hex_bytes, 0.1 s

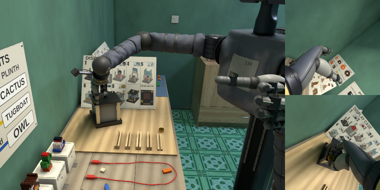R -199 456 971, -1 100 0, -29 0 96, 18, tips 14 31 124, 23 64 125, 7 63 125, -10 43 56, -22 42 51. L 155 127 335, -98 -14 -12, -15 21 96, 96, tips 15 12 123, 21 -106 124, 4 -106 125, -13 -107 122, -28 -104 102. Base. Camera 608, 1 40 92, 100 -3 0

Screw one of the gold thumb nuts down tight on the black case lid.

80080080080D811869D347F07BE80D80282580D80081B80E8027F0802800800800800800800800800800000800800800800800800800800800800800800800800800800800800
